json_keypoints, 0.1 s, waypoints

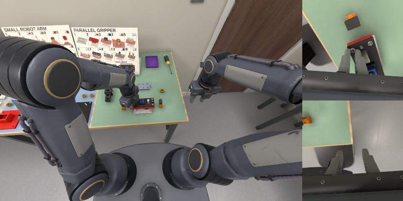R 338 -249 172, 0 0 -100, 0 -100 0, 40. L 384 76 80, 0 0 -100, 89 -46 0, 9. Base. Head -4 58. Camera 40 -6 671, 53 -4 -85, -7 -100 0
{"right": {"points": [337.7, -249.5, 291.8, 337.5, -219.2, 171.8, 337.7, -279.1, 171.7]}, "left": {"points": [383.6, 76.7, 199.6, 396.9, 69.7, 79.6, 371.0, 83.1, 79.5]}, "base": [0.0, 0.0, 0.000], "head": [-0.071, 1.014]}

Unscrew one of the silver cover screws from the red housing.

{"right": {"points": [337.6, -249.4, 291.9, 337.0, -219.1, 172.0, 337.8, -279.0, 171.8]}, "left": {"points": [383.4, 77.7, 198.9, 401.2, 68.7, 78.9, 366.5, 86.8, 78.8]}, "base": [0.0, 0.3, 0.000], "head": [-0.078, 1.008]}
